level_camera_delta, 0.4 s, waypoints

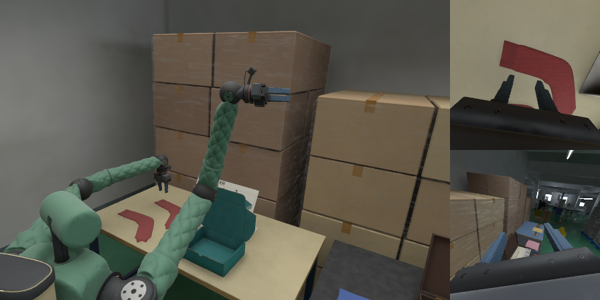R 227 87 1031, 97 -3 -26, -25 -37 -90, 77. L -374 803 1727, 4 100 5, 83 -1 -56, 45. Base. Camera 926, 1 28 96, 100 -5 0

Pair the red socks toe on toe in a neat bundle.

R436442570449539473495 L480527535501507500492 B500500500
